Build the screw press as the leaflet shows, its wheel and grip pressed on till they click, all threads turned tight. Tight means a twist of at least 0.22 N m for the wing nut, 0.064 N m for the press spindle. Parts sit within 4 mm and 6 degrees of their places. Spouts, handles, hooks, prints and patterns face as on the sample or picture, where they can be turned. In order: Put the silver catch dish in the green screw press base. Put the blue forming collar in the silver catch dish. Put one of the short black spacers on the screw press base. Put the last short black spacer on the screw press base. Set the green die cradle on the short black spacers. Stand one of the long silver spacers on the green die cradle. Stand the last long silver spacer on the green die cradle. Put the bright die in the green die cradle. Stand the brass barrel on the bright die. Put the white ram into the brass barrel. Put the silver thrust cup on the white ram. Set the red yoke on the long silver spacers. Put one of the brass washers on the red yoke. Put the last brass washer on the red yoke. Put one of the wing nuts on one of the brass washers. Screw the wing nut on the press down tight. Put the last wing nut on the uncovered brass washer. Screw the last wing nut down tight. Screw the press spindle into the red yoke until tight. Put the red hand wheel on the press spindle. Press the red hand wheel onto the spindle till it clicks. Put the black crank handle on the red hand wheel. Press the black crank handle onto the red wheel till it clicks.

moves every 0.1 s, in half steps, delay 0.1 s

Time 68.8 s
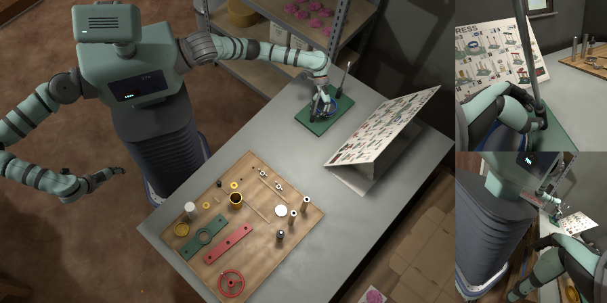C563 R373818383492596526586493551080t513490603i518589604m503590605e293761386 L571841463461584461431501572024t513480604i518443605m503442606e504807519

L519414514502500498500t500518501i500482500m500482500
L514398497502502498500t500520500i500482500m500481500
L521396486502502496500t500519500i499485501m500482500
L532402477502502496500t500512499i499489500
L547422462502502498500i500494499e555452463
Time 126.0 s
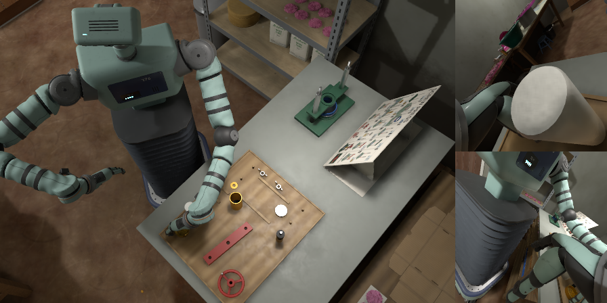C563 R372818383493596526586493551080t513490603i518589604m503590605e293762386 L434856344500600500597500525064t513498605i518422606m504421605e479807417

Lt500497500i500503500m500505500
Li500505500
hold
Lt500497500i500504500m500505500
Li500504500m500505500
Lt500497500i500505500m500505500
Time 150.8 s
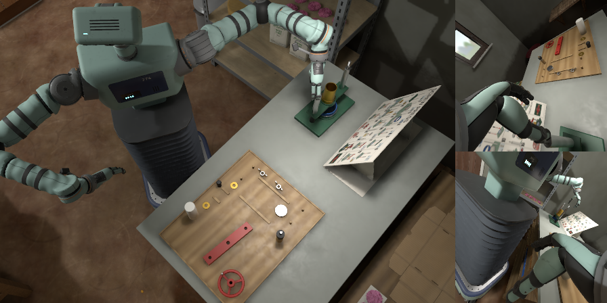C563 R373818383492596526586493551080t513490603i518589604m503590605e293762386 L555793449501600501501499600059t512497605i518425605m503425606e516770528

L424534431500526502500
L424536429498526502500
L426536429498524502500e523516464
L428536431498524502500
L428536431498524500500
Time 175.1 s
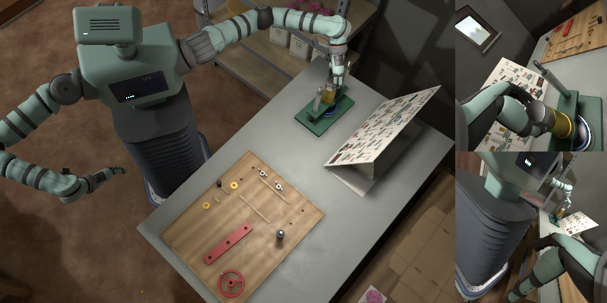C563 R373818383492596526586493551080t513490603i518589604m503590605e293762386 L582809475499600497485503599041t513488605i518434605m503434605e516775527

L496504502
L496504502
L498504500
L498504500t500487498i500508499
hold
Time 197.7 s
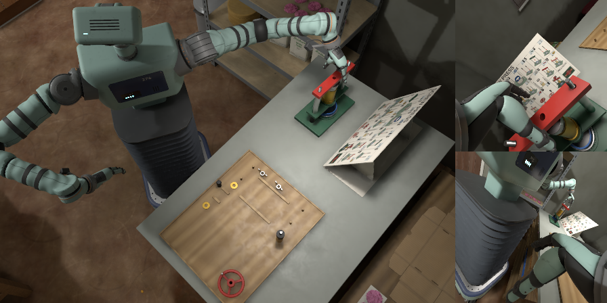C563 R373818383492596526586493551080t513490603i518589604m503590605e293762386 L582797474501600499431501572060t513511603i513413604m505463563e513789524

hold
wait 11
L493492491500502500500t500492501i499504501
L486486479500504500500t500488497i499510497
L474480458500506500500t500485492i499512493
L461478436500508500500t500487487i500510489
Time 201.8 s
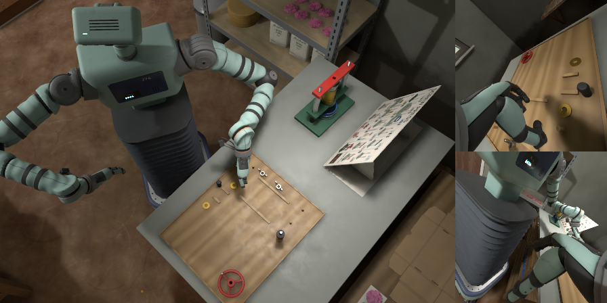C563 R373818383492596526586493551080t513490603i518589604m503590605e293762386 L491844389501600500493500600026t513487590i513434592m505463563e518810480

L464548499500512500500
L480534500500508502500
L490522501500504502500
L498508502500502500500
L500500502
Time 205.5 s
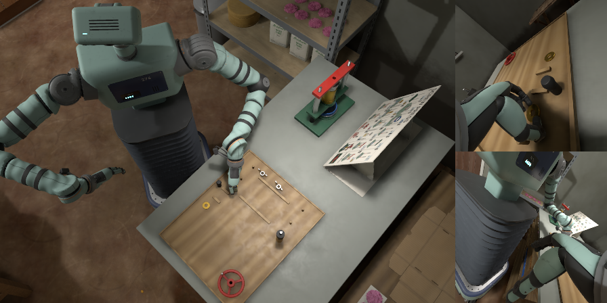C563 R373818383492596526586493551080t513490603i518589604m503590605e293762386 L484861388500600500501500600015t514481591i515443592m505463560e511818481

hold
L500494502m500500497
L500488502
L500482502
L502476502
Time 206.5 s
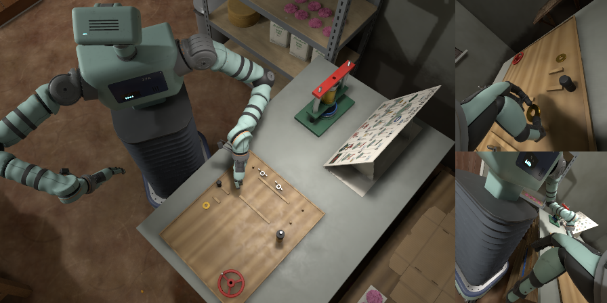C563 R373818383493596526586493551080t513490603i518589604m503590605e293762386 L494849392500600500497500600015t514481591i515443592m505463555e519808486

L589444534500490500500
L587444536500490498500
L585442540500488500500
L582440545500488500500
L580440549500488498500e508438551
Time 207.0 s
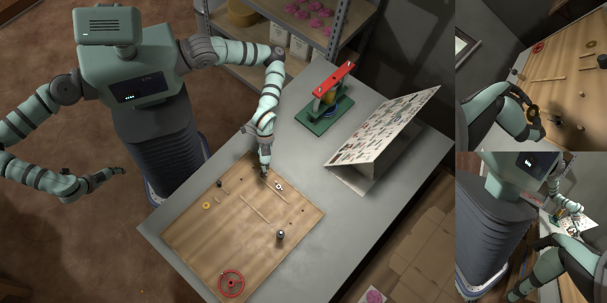C563 R373818383492596526586493551080t513490603i518589604m503590605e293762386 L516835400500600500487500599015t514481591i515443592m505463555e526792497

L576440555500488498500e497448552
L571438558500488500500e492454551
L567438560500490500500e488462547
L567438564502490498500e484474547
L564438568502488498500e480486544
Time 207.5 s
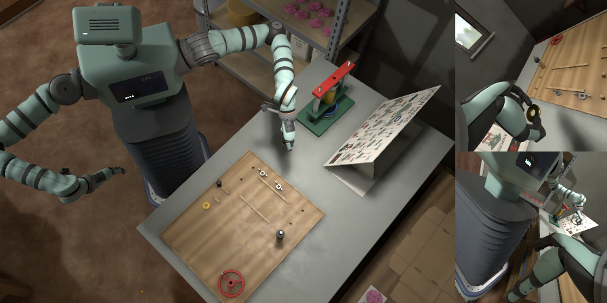C563 R373818383492596526586493551080t513490603i518589604m503590605e293762386 L538817417500600499476501597015t514481591i515443592m505463555e524777514

L562438570502488500500
L560440573502490500500
L560442573500490498500
L562444576500488498500
L562446578502488500500
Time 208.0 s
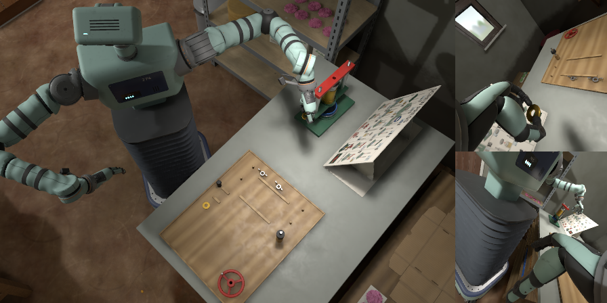C563 R373818383492596526586493551080t513490603i518589604m503590605e293762386 L554802434500600499468501595015t514481591i515443592m505463555e520774522

L563450580502490500500
L565454580502490500500
L563458582502488500500
L563460584502488498500t499496498m500499499
L565462586502490498500
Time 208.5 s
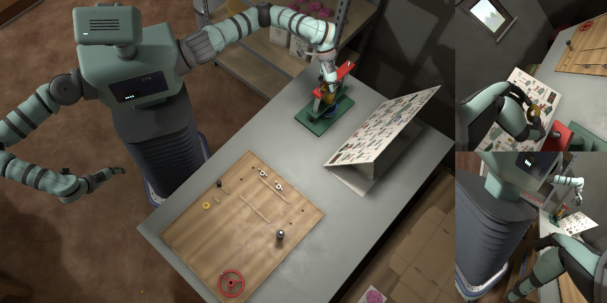C563 R373818383492596526586493551080t513490603i518589604m503590605e293762386 L571788454500600499459501591015t514481591i515443592m505463555e517770527

L565468586502490500500
L565478588502488500500
L567490588502488498500
L561516584502490498500
L552542573502490500500
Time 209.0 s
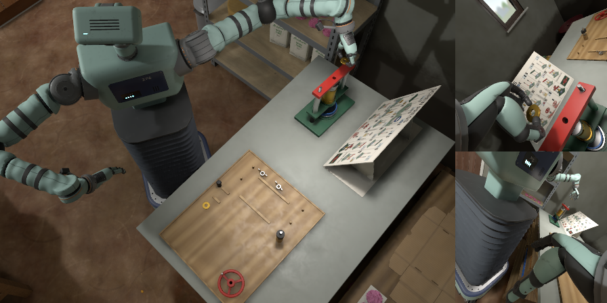C563 R373818383492596526586493551080t513490603i518589604m503590605e293762386 L589781477500600499451501587015t514481591i515443592m505462554e519765525

L534558551502492500500
L518560528502494500500
L505546514502494500500
L499528508
L498512504
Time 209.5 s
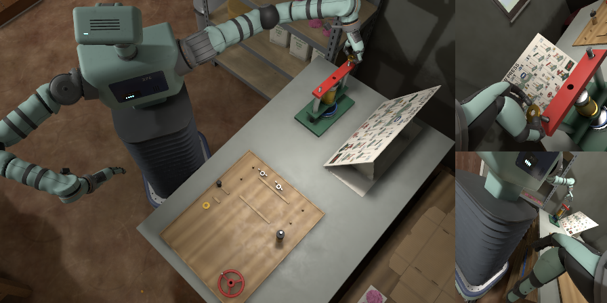C563 R373818383492596526586493551080t513490603i518589604m503590605e293762386 L598794488500600499445501584015t514481591i515443592m505462554e520771523

hold
hold
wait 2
L496496502
L494494501
hold
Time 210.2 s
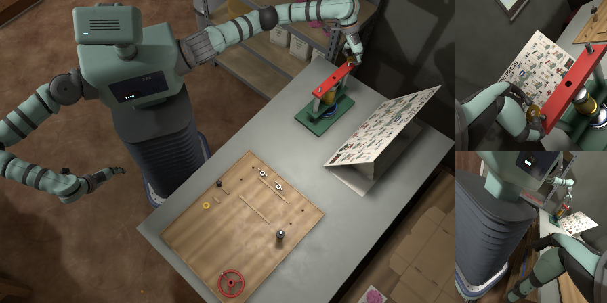C563 R373818383492596526586493551080t513490603i518589604m503590605e293762386 L598796488500600500445500583015t514481591i515443592m505462554e519772524

hold
hold
L498500504
L500504504500500502500
L500506502
L498506502500500502500
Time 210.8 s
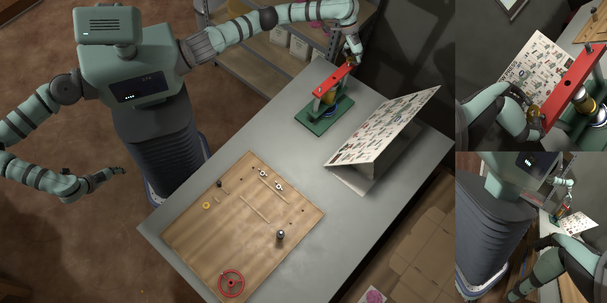C563 R373818383492596526586493551080t513490603i518589604m503590605e293762386 L598797488499600500445500583015t514481591i515443592m505462554e519772524

L496506502
L496504502
L498502502
hold
hold
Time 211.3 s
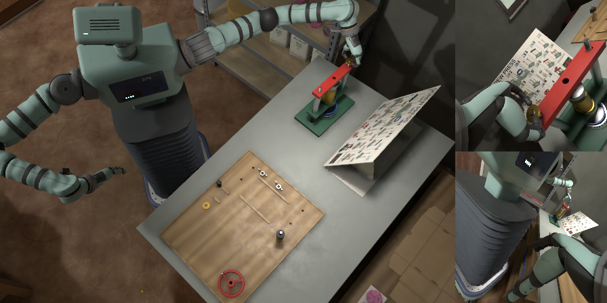C563 R373818383492596526586493551080t513490603i518589604m503590605e293762386 L598799488498600500445499583015t514481591i515443592m505462554e519773523

hold
L498502502
L498510502498500500500
L496514502
L496514502
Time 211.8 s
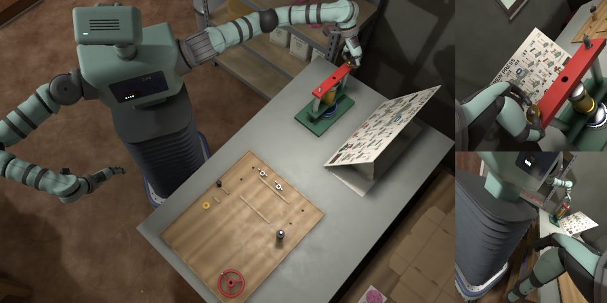C563 R373818383492596526586493551080t513490603i518589604m503590605e293762386 L598801488498600499445500583015t514481591i515443592m505462554e519774523

L498510500
L498506500
L498500502
hold
hold
hold
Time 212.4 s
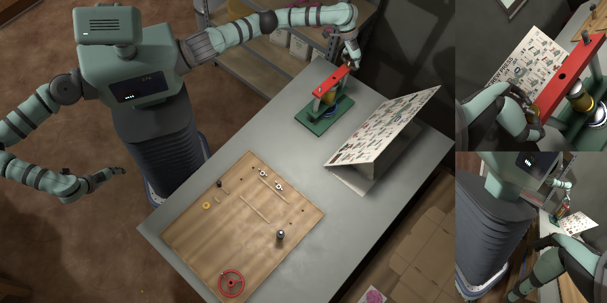C563 R373818383492596526586493551080t513490603i518589604m503590605e293762386 L598804488498600499445500583015t514481591i515443592m505462554e519776523

L498498504
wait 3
Lt500498499i500503499
Lt499500500i500501500
Lt500501500i500499500
Lt500502500i500498500
Lt500503500i500497500
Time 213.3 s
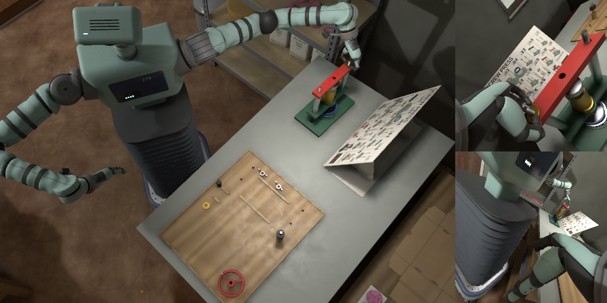C563 R373818383492596526586493551080t513490603i518589604m503590605e293762386 L598804488498600499445500583015t513481591i514443592m505462554e519776523

Lt500504500i500496500
Lt498507500i499491500m500501503
Lt500505499i499493499m500501504
Lt500503499m500501508
Lm500501509
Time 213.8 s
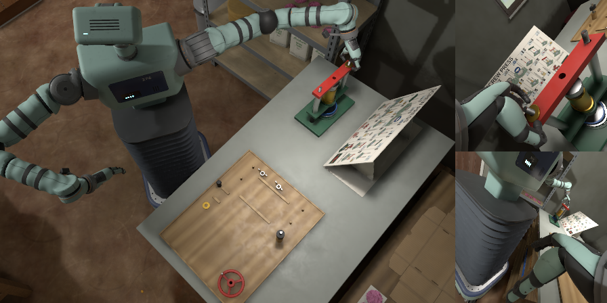C563 R373818383492596526586493551080t513490603i518589604m503590605e293762386 L598803489498600499445500583026t513488591i514435592m505463555e519776523

L498494500m500499508
L498484500m500499508
L495468488500502500500m500499507
L487452467500506500500m500500503
L477458440500510500500m500500499
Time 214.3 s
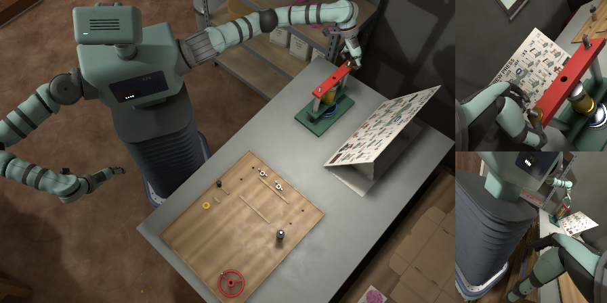C563 R373818383492596526586493551080t513490603i518589604m503590605e293762386 L598800488498600499445500583027t513488590i513433591m505463565e519774523

L469478415500514500500m500500497
L464492401500516500500
L463498396500516500500
L463502398498518500500
L459504400498518500500
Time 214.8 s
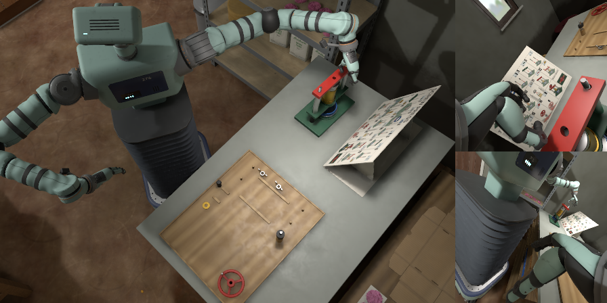C563 R373818383492596526586493551080t513490603i518589604m503590605e293762386 L589795461498600500457499590027t513488590i513433591m505463563e523772518

L454506402498516500500
L446508403498516500500
L440512408498516500500
L433516416498514498500
L427520421498514500500
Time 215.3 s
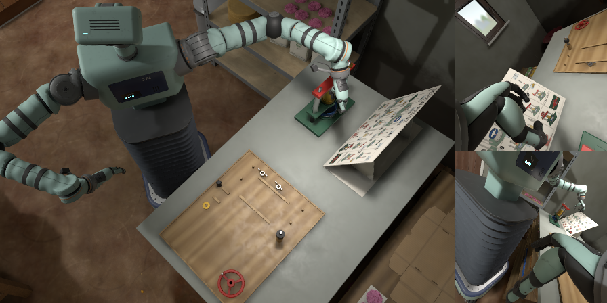C563 R373818383492596526586493551080t513490603i518589604m503590605e293762386 L575799435498600500472499596027t513488590i513433591m505463563e526771512

L422524427498516500500e508508481
L418526431498516500500e508510479
L413528436498514500500e508508479
L411530442498514500500e508508479
L408530446498514502500
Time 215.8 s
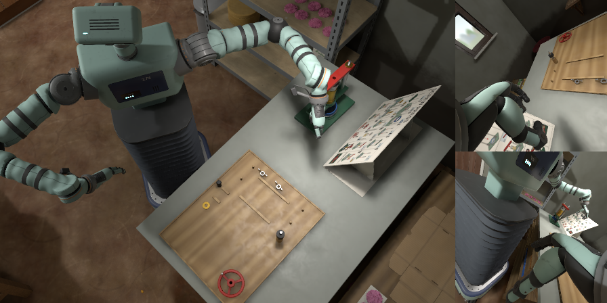C563 R373818383492596525586493551080t513490603i518589604m503590605e293762386 L556806417499600500484500599027t513488590i513433591m505463563e528772508

L406530450500514502500
L406532452500514500500
L406534454498514500500e511508461
L405534456498512500500e510522455
L405534456498512502500e508532451
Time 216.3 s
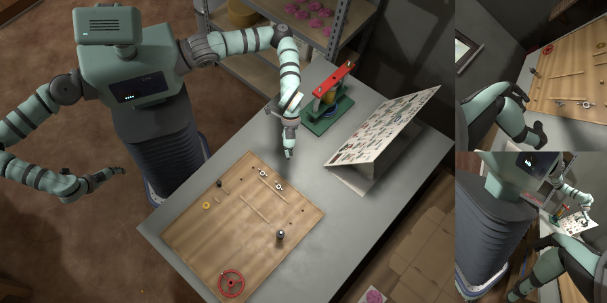C563 R373818383492596525586493551080t513490603i518589604m503590605e293762386 L531816403500600501496499600027t513488590i513433591m505463563e531772499

L405534456498512502500e503548442
L405532456498512500500
L403532455498512500500
L403534455498512500500
L405534456500512500500
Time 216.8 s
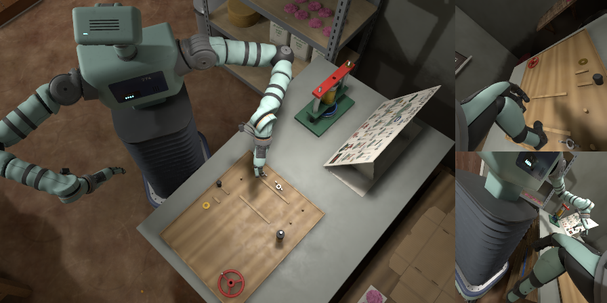C563 R373818383492596525586493551080t513490603i518589604m503590605e293762386 L505826391500600500507500600027t513488590i513433591m505463563e532785483

L403534457500512502500e466572427
L403534459498512502500e458572430
L405534460498510500500
L407536462498510500500
L409540462498510500500
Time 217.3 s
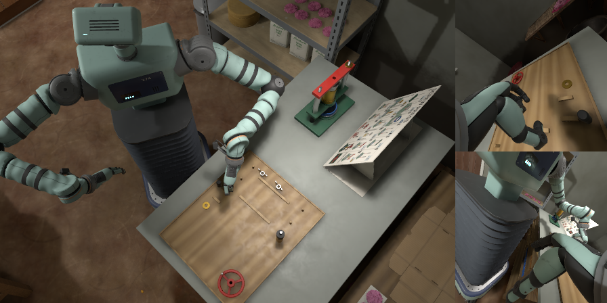C563 R373818383492596526586493551080t513490603i518589604m503590605e293762386 L479837378500600500518500598027t513488590i513433591m505463563e522803463

L415546464500508500500
L428550472500508500500
L450550480498508500500
L471542489
L486528497500502502500
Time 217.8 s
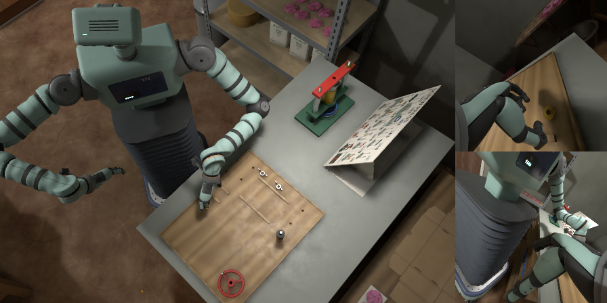C563 R372818383492596526586493551080t513490603i518589604m503590605e293762386 L457851369501600500526500596027t513488590i513433591m505463563e507816450

L494516499500502502500
hold
hold
hold
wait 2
L504498502
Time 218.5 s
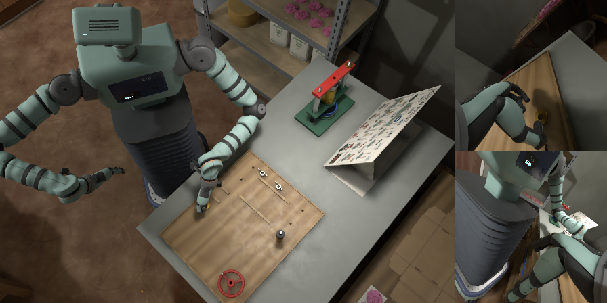C563 R373818383493596526586493551080t513490603i518589604m503590605e293762386 L456855368500600500527500596027t513488590i513433591m505463563e506817450

hold
hold
hold
L502504502t500499500i500502500m500500499
L502512502t500496500i500504499m500500497
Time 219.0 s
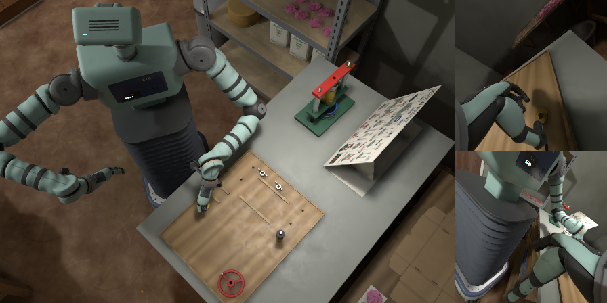C563 R373818383493596526586493551080t513490603i518589604m503590605e293762386 L456855368500600500527500596027t513488590i513433591m505463563e506816450

L500518502t500499500i500501500m500500499
L500522502
L500520502m500500501
L500512504m500500501
hold
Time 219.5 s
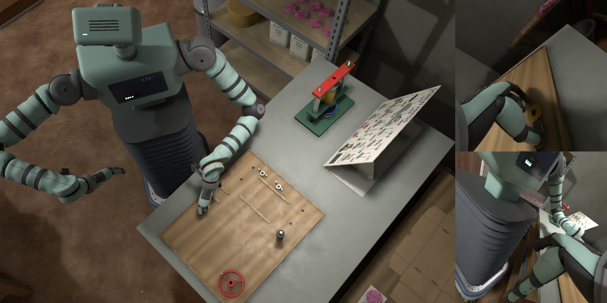C563 R373818383493596526586493551080t513490603i518589604m503590605e293762386 L456861368500600500527500596025t513487590i513435591m505463562e505818451

L500498502
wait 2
Lt500498500i500503500
Lt500495500i500505500
hold
Li501505500
Lt501498500i501505500
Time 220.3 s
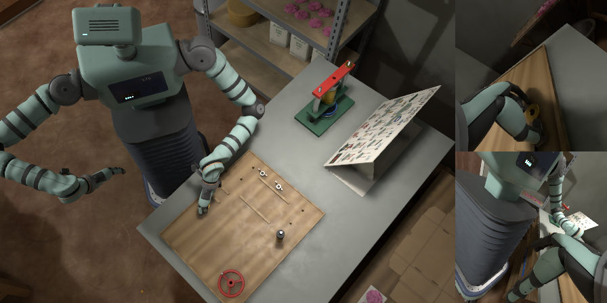C563 R373818383493596526586493551080t513490603i518589604m503590605e293762386 L456861368500600500527500596019t513483591i514439591m505463562e505818452

Li501505500
Lt501498500i501505500
Lt500497500i500503500
Lt500499499i500501499
Lt500497499i500503499m500500498
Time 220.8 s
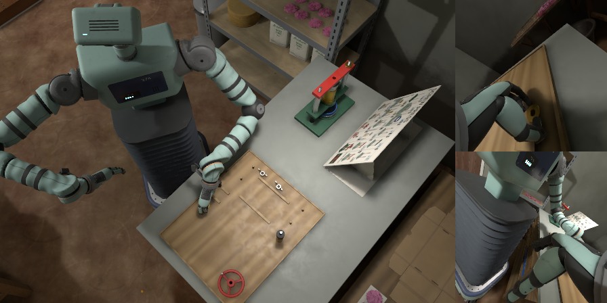C563 R373818383493596526586493551080t513490603i518589604m503590605e293762386 L456861368500600500527500596015t514481591i515444592m505463562e505818452

Li500503498m500500497
Lt500496499i501505499
Lm500500497
Lm500500497
hold
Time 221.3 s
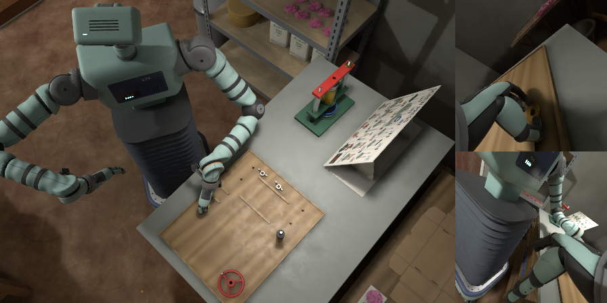C563 R373818383493596526586493551080t513490603i518589604m503590605e293762386 L456861368500600500527500596014t514480591i515443592m505463559e505818452

hold
L500494502m500500497
L500488502
L500482502
L502474502
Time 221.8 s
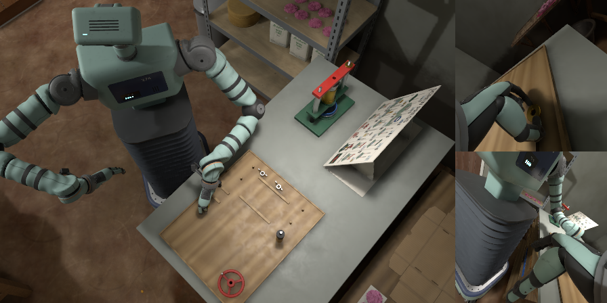C563 R373818383493596526586493551080t513490603i518589604m503590605e293762386 L456860368500600500527500596014t514480591i515443592m505463555e505818452

L504458502500498500500
L510440503500494500500
L528422506500492500500
L547412510500490500500
L563414516500488500500
